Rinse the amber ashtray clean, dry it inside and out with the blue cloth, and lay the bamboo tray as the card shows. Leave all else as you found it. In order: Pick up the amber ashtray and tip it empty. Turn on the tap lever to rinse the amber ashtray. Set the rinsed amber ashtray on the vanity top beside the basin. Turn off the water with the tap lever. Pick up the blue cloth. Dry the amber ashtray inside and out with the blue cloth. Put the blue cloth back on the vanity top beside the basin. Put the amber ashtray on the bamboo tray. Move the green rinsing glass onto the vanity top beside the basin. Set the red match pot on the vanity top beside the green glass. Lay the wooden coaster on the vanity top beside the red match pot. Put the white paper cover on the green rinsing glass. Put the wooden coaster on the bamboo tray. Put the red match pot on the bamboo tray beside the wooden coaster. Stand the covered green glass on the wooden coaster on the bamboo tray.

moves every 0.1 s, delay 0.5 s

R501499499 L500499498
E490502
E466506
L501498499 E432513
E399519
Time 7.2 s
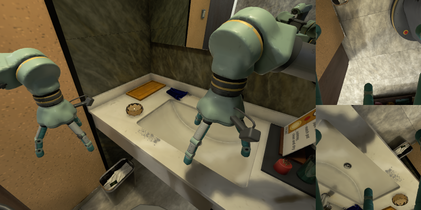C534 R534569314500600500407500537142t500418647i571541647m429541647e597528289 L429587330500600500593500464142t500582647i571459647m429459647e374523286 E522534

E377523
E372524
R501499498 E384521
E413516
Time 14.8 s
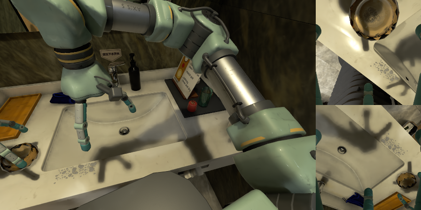C543 R465566313501600500409500459142t500418647i571541647m429541647e526525341 L389595304500600500493500600142t500582647i571459647m429459647e364540239 E476542

hold
hold
hold
hold
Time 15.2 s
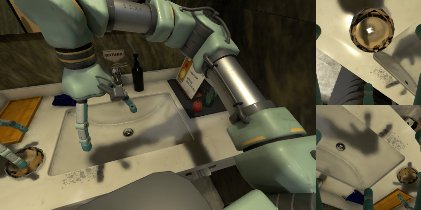C543 R465566312500600500409500459142t500418647i571541647m429541647e527525341 L389595304500600500493500600142t500582647i571459647m429459647e365540238 E476542

hold
hold
hold
hold
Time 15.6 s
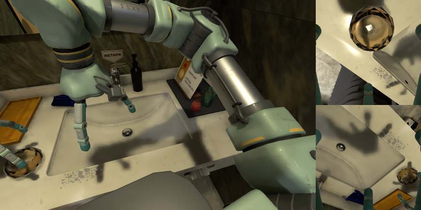C543 R464566313500600500409500459142t500418647i571541647m429541647e526525341 L388595304500600500493500600142t500582647i571459647m429459647e364540238 E476542

E501500
E514500
E542500
E575500
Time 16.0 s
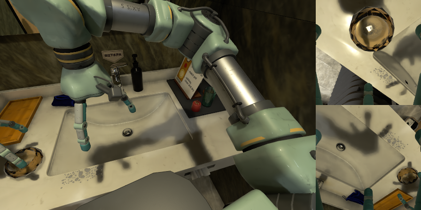C543 R464566313500600500409500459142t500418647i571541647m429541647e526525341 L388595304500600500493500600142t500582647i571459647m429459647e364540238 E476542

E600500
E605500
E589500
E557500
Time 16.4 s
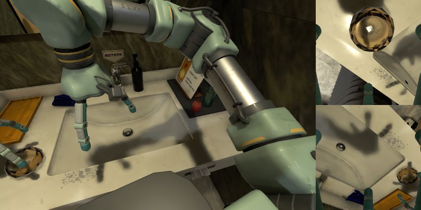C543 R466566314500600500408500461142t500418647i571541647m429541647e528525340 L390595307500600500495500600142t500582647i571459647m429459647e364540241 E478542

hold
hold
hold
hold
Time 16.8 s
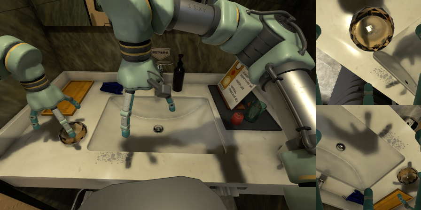C543 R500566321500600500400500499142t500418647i571541647m429541647e567525322 L427595343500600500533500594142t500582647i571459647m429459647e378540292 E500542

hold
hold
R504499503502498499500t500505500i496498500m504498500 L501500501500499500500t500495500i496503500m505503500
R509499510504496498500t500512500i490494500m510494500 L501501503500498500500t500488500i489506500m511506500
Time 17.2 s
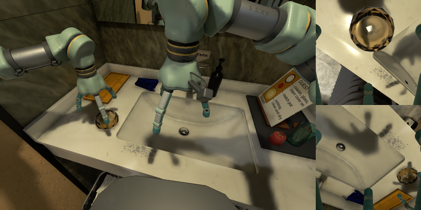C543 R513566320500600500401500513142t500418647i571541647m429541647e580525311 L444595353500600500546500589142t500582647i571459647m429459647e388540309 E508542

R516499520508492496500i490494500m510494500 L500503505500497500500t500488500i490506500m510506500
R522500529511489494500t500509499i491495499m509495499 L500503505500497500500t500490500i490505500m509505500
R526500536514486492500t500506500i491495500m509495500 Lt500494500i492505500m508505500
R528500539515485491500t500506500i496498500m504498500 L501500501t500495500i496502500m504502500
R529500541516485491500t500506500i496498500m504498500 Lt500495500i497502500m503502500
R530500541516485491500t500503500i499500500m501500500 Lt500501500i494503500m506503500
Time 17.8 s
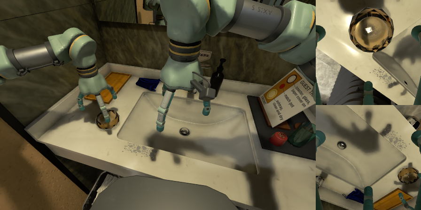C543 R515566323502600503400501510127t500428647i562536647m438536647e581524310 L444595354500600500545500589127t500572647i562464647m438464647e389541310 E508542

R530501541516484491500t500504501i486492500m514492500 Lt500488501i477513499m523513499
R530501540516484491500t500499500i498498500m502498500 Lt500499500i499500500m501500500
R530501540516484491500t500501500i497498500m503498500 Lt500499499
R530501540516485491500t500501499i504502499m496502499 Li511494500
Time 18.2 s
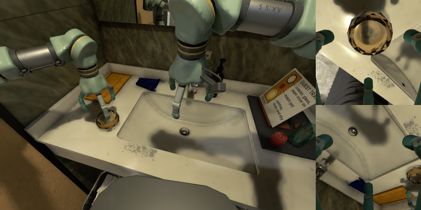C543 R523567336509598520401510495112t500436647i555532647m445532647e585519307 L444596355500600500543500590112t500564647i555468647m445468647e389541310 E508542

R530501540516485491500i503502500m497502500 Lm494497499
R530501540516485491500
R530501541516484492500i501501500m499501500
R530501541516484492500
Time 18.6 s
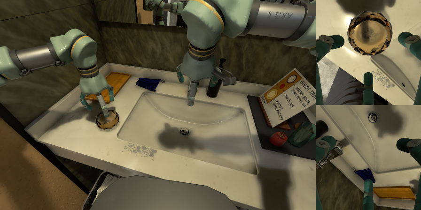C543 R533567350513592538404522480101t500438647i549528647m451528647e591519304 L444596355500600500544500590099t500560647i548472647m452472647e389541310 E508542

R530501541516484491500
R530502541516485491500
R528502541516485491500
R525504542515485492500
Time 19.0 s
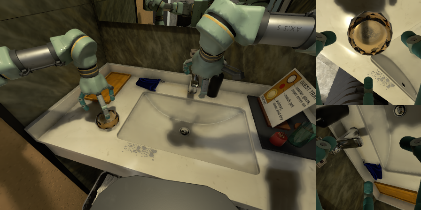C543 R542568364513582556412535469105t500440646i552530647m448530647e598522302 L444596355500600500544500590107t500562646i553469647m446469647e389541310 E508542

R519506541515486492500
R513508541514487493500
R507510539513488493500
R503510537511489494500
